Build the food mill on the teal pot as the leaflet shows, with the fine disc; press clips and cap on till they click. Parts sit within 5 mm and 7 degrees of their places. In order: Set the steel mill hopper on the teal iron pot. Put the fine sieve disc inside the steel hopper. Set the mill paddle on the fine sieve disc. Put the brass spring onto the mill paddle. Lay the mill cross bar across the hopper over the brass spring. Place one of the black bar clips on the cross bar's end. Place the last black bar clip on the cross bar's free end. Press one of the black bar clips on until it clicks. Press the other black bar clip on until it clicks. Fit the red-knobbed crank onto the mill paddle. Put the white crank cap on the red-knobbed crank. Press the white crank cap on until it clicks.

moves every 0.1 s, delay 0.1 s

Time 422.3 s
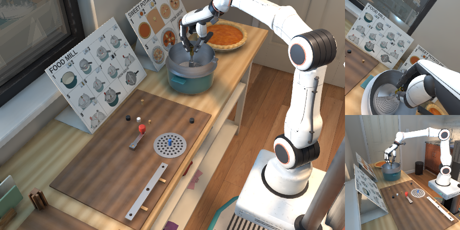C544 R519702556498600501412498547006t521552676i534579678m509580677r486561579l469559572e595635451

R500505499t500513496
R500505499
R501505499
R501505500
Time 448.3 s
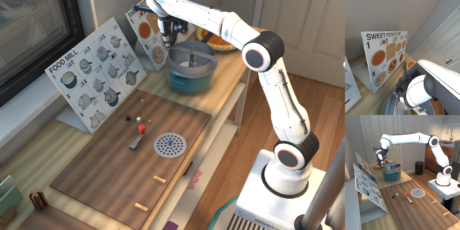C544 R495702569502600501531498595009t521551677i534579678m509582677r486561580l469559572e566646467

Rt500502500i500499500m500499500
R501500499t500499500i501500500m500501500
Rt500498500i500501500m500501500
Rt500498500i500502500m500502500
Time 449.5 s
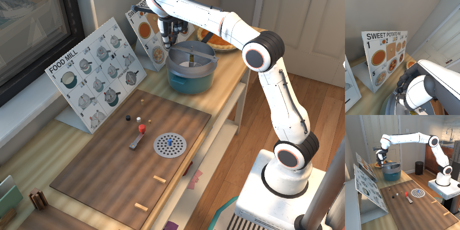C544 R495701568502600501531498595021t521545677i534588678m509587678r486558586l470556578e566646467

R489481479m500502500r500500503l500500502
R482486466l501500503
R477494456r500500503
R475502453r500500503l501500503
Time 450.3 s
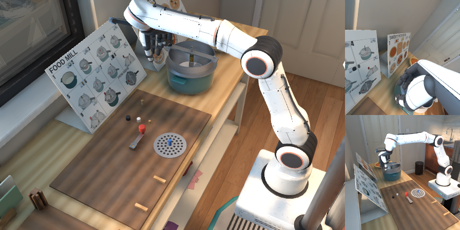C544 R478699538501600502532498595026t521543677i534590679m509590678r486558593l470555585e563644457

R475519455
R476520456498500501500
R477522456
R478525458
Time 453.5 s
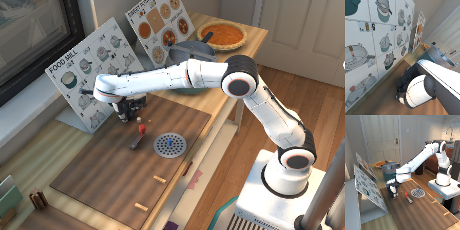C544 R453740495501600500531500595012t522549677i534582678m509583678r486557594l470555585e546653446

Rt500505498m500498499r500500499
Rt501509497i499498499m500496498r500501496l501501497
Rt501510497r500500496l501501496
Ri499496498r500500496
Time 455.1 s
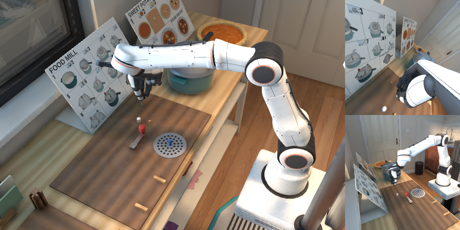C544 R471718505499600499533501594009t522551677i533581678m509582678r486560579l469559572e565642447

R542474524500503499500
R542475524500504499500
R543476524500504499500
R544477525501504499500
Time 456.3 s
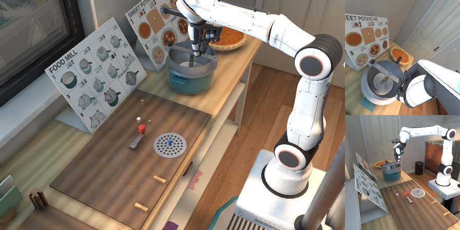C544 R527691537499600499545502589009t522551677i533581678m509582678r486561579l469559572e597633441

R533508518
R520514512
R509516505
R502511501
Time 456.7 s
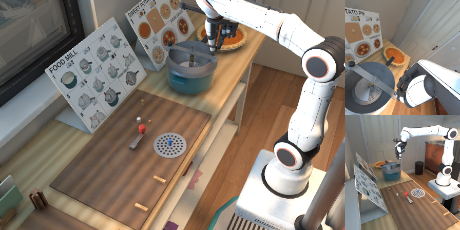C544 R541693545499600499547502588009t522551677i533581678m509582678r486561579l469559572e600633438

hold
hold
hold
hold
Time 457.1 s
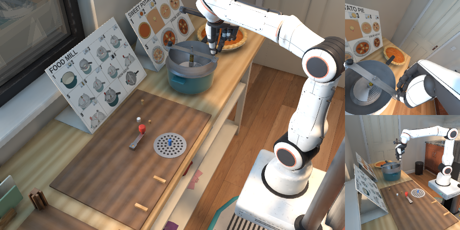C544 R542696545500600499547501588009t522551677i533581678m509582678r486561579l469559572e600633438

hold
R500500500
hold
R500500499t500510497m500494497
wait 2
R500499500
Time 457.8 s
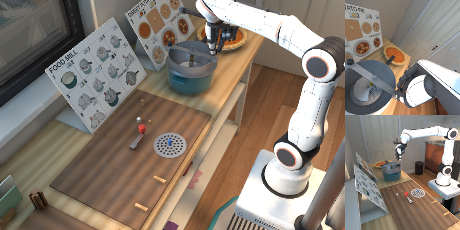C544 R542696545500600499547501588009t522551677i533581678m509582678r486561579l469559572e600633438

R500500499
R500503498500501499500
R499504498
R499504498500500499500
R500504498
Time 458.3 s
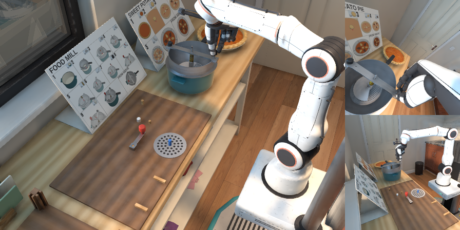C544 R541697545501600499548500588009t522551677i533581678m509582678r486561579l469559572e600633438

R500504499
R500503500
R500503500
R501504499
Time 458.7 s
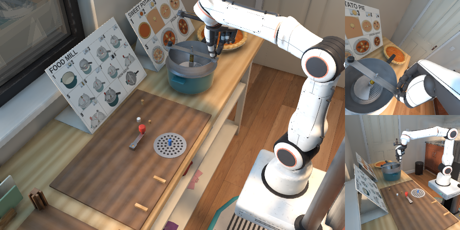C544 R541699544502600499547500588009t522551677i533581678m509582678r486561579l469559572e600633438

R501504499
R500504500
R500504500
hold
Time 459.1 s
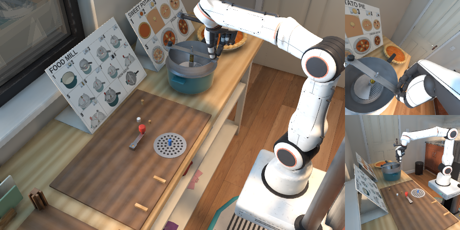C544 R541701544501600499547500588009t522551677i533581678m509582678r486561579l469559572e600633438

hold
hold
Rt500508498i500497499m500496498
Rt500503499i500499499m500499499
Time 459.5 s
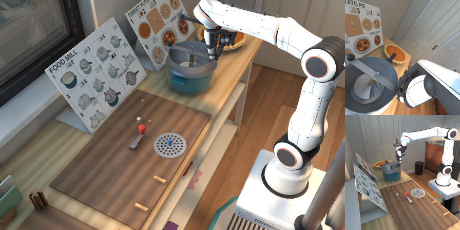C544 R541702544501600499547500588009t522551677i533581678m509582678r486561579l469559572e600633438

Rt500499500i500501500m500501500
Rt500499500i499501500m500501500
Rt500498500i500502500m500501500
Rt500498500i500503500m500502500
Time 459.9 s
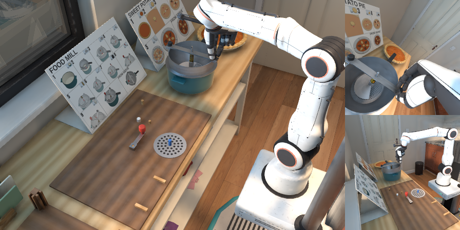C544 R541702544501600499547500588012t522549677i534582678m509583678r486561579l469559572e600633438

Rt500498500m500502500
Ri500501500
Rt500498500i500502500m500502500r500499502l500499502
R501493500t500498500i500503500m500503500r500497508l501497508
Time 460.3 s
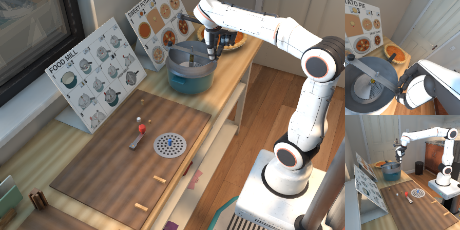C544 R541702544501600499547500588017t521547677i534585678m509585678r486561579l469559572e600633438

R501485500r500498506l501498505
R503480500r500496506l502497505
R504480500500500501500r500499507l501498504
R503487500l501498504
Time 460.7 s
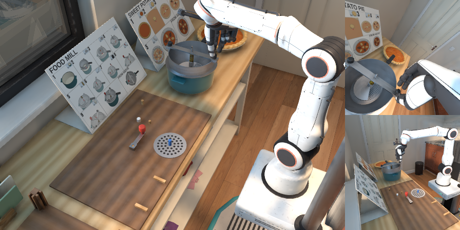C544 R542697544501600500547500588022t521545677i534588678m509588678r486557586l470556578e600633438

Rr500501505
R500500500l500500502
Rl500501502
Ri500501501
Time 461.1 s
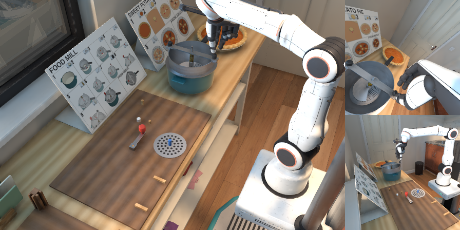C544 R542693544501600499547500588022t521545677i534588678m509588678r486557594l470554583e601633438

Rt521508499i502519503m500507503r500500502
Rt554530488i504556498m501540508r499500524l501499505
Rt567555467i504587479m500582498r494538568l495510541
Rt546572447i501583463m497598477r487612563l482559563
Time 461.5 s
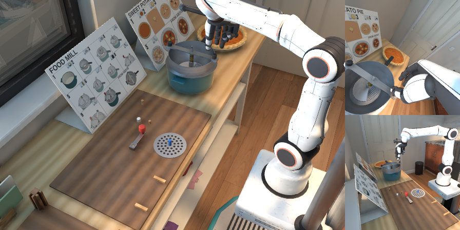C544 R542693544501600499547500588038t564564671i537630679m510617686r486555612l471554589e601633438

Rt503573440i499548471m496577465r491637517l470609531
Rt490544461i499520484r496600474l480603491
Rt486518486i500509491m499515487r502528484l494543485
Rt499497503i496491509m499497502r501502498l499510492
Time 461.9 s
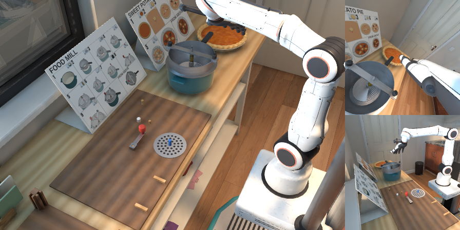C544 R542693544501600500547500588039t587644606i537697645m506711652r475697647l443665630e601633438

Rt495482514i487448534m498445527r501470518l500491507
Rt484462518i488400538m500376509r505400513l509447517
Rt468446511i493397520m503370455r509370463l522399491
Rt455439496i500427499m504419432r508407428l523408450
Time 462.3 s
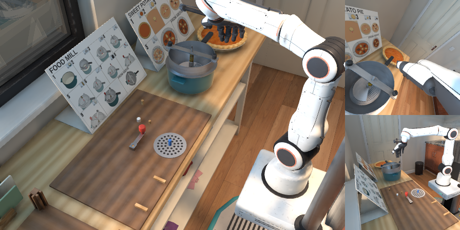C544 R542693544500600499547501588000t572616624i524621683m505610672r479617669l451626647e601633438

Rt467458491i502466494m502477455r504469439l505452445
Rt483480492i501489497l506491469
Rt494496496i500495499m500500492r500500493l505500492
R500500500501500500500t498498498i499500500l503501494
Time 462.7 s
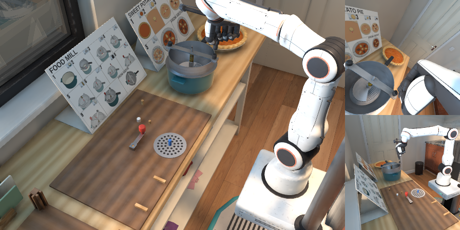C544 R542693544501600499547500588000t534565616i525570678m508562611r486557596l466554590e601633438

R500501498505500499500t498498498i500498499l502501495
R500503497510499498500t498498498
R499505496514499498500t498499499
R499506495516499498500
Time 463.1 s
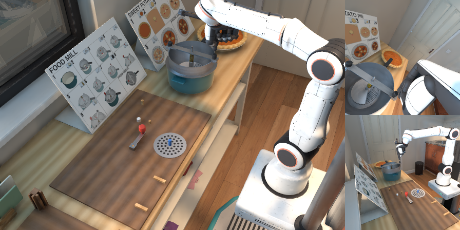C544 R542694544503599510546490588000t531562614i525566676m508562605r486557594l469555585e603633436

R499507495516499497500i499502501
R499508496514499497500
R499512498509499499500
R500515500i500501500
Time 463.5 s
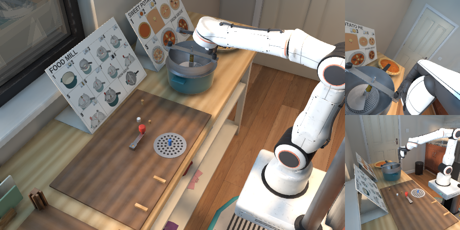C544 R542698544506595532544469584000t530562614i525567677m508562605r486557594l469555585e608633432

R500514500
R500517500i500498500
R500517500i500498500
R500517501
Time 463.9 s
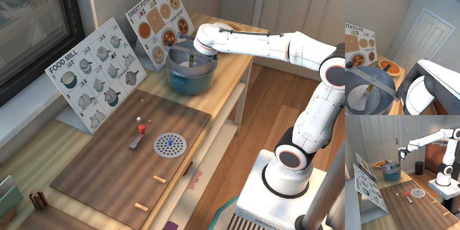C544 R541699544505594535544466583000t530562614i524569677m508562605r486557594l469555585e609633431

Ri500498499
hold
Ri501497499
hold
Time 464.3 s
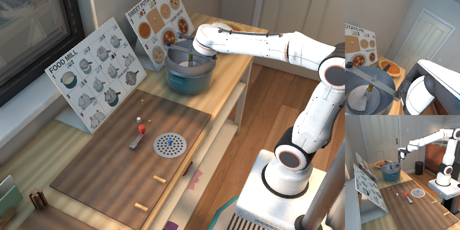C544 R541699544505593535544466583000t530562614i524570677m508562605r486557594l469555585e609633431

hold
Ri500496499
hold
hold
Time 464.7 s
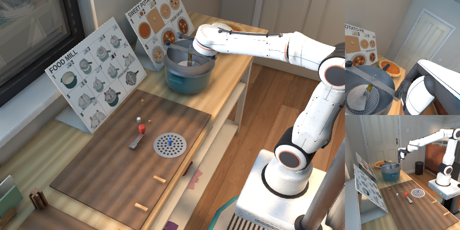C544 R541700544505593536544466583000t530562614i525569677m508562605r486557594l469555585e609634431

R504520499i500497499
R504524499
R504524499
Ri500496498
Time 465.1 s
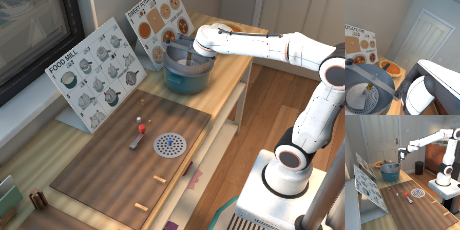C544 R540700544504593536544466583000t530562614i525569677m508562605r486557594l469555585e609633431

hold
hold
R504524500i499499500
Ri499500500
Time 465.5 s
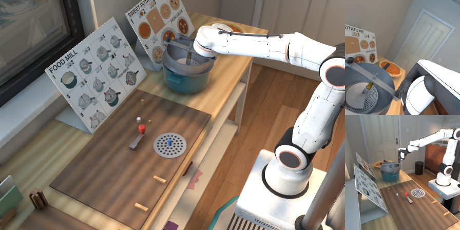C544 R541700544504593537544465583000t530562614i524570677m508562605r486557594l469555585e609634431

R504523500i500497499
R504516500i500494498
R504509500i500496498
R504502499
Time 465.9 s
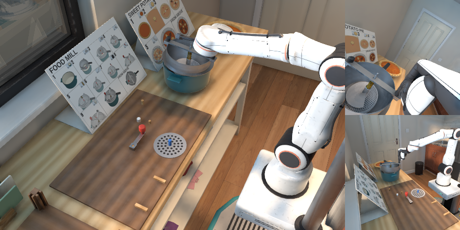C544 R541700544505593536544466583000t530562614i524568677m508562605r486557594l469555585e609634431

R504494499i500497499
R501487501i500498499
R495481503
R483479509i499504501
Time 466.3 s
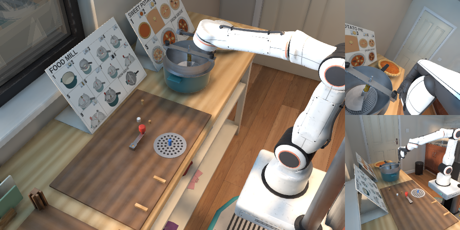C544 R541696544506594533544468584000t530562614i525563675m508562605r486557594l469555585e609634431

R470480516i499504502
R462485521i499504502
R459490522i500501500
R457495522500500500500
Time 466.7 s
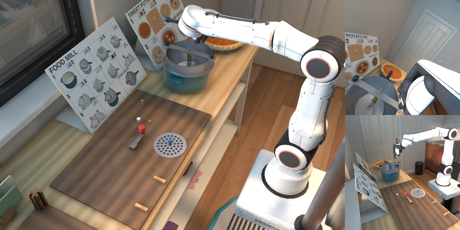C544 R528688551506595532544469584000t530562614i524568677m508562605r486557594l469555585e599633439

R456499522i500502501
R457503523i500502501
R458506523
R462511520i499502501
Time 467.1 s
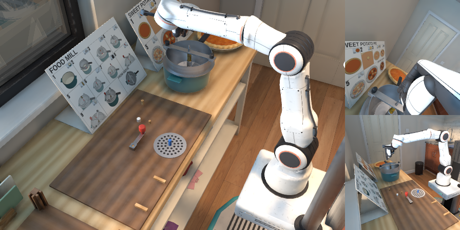C544 R509688561507595531545469584000t530562614i525566676m508562605r486557594l469555585e581637451

R468515516
R480516510
R491514505
R498507501
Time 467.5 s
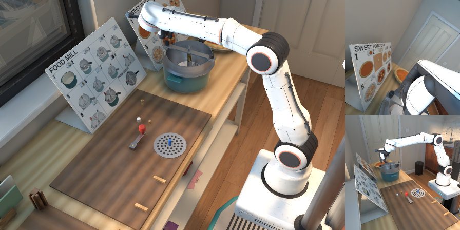C544 R497695568507595531545469584000t530562614i525567676m508562605r486557594l469555585e568643459

R500502500501500501500
hold
hold
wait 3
R502499499
